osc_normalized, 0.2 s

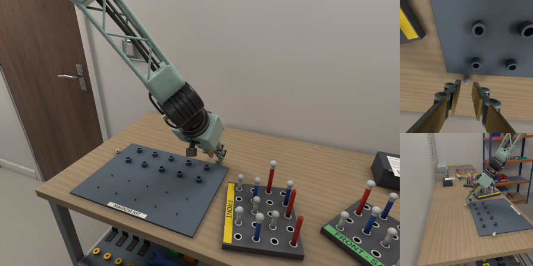R 944 -22 54, 47 41 -78, -65 76 0, 28. Base. Camera 639 -701 547, 30 82 -48, 94 -33 1

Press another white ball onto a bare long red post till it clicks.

[0.000, 0.002, -0.002, 0.000, 0.000, 0.000, 0.68, 0.000, 0.000, 0.000]
